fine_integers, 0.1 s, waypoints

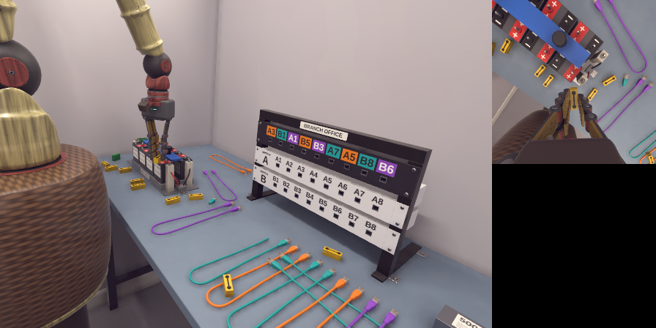R 398 23 146, 0 0 -100, 51 -86 0, 15. Base. Camera -89 -748 440, 73 60 -33, 65 -75 9
39806,2288,14622,-30246,-8373,18,1528,0,0,0

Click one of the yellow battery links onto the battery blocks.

41877,2225,15973,-29455,-10851,44,0,62,6,-1
